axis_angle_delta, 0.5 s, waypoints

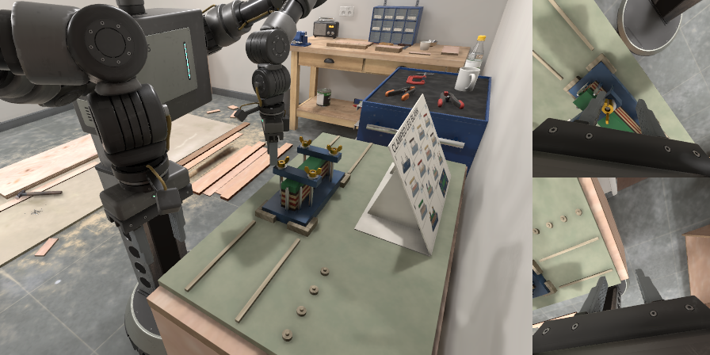R 442 -392 253, 0 0 -100, -20 -98 0, 50. L 406 61 178, 0 1 -100, -55 84 1, 54. Base. Camera 752 -627 600, -40 74 -54, 89 46 -2

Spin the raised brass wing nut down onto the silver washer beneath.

right position: -0.1 0.3 0.2; rotation: -0.86 -0.51 0.00 0.2
left position: 3.5 2.0 -0.1; rotation: -0.89 0.45 0.01 0.4; gripper: 5.4
base: 0.0 0.0 0.0
